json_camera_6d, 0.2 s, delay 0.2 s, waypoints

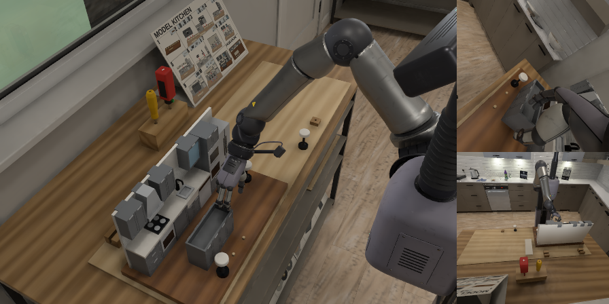R 13 114 1100, 3 71 70, -58 59 -57, 49, tips 12 9 105, 20 70 105, 5 70 105, -8 34 55. Base. Camera 993, -4 -72 -69
{"arm": {"position": [0.013, 0.114, 1.100], "rotation": [0.814, 0.388, -0.432, -0.580, 0.586, -0.567], "gripper": 0.049, "thumb": [0.012, 0.009, 0.105], "index": [0.020, 0.070, 0.105], "middle": [0.005, 0.070, 0.105], "ring": [-0.008, 0.034, 0.055]}, "base": [0.000, 0.000, 0.000]}

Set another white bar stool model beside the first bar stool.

{"arm": {"position": [0.029, 0.063, 1.157], "rotation": [0.777, 0.416, -0.473, -0.628, 0.560, -0.539], "gripper": 0.049, "thumb": [0.012, 0.008, 0.105], "index": [0.020, 0.070, 0.105], "middle": [0.005, 0.070, 0.105], "ring": [-0.008, 0.034, 0.055]}, "base": [0.000, 0.000, 0.000]}
